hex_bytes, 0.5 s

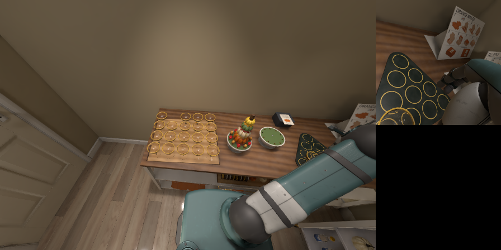R 803 607 351, 1 100 0, 89 -1 45, 92, tips 15 -7 124, 21 100 125, 4 100 125. Base. Camera 858, 0 77 64, 100 0 0

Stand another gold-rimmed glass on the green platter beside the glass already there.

9496962408117EF7670A2800800800800800800800800800800800800
